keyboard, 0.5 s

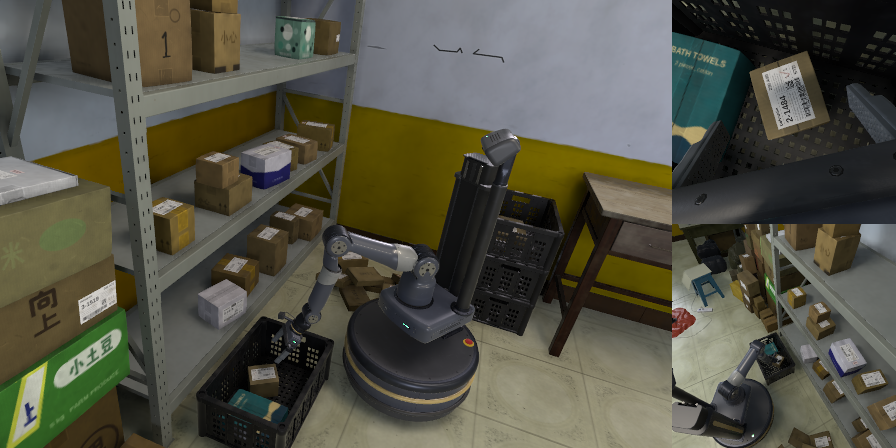R -96 1289 1343, -56 82 -12, -22 -1 98, 110. Camera 1517, 5 45 89, 99 -12 0

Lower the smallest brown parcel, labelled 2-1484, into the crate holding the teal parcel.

> d18 r42 w5 i1 e1 l4
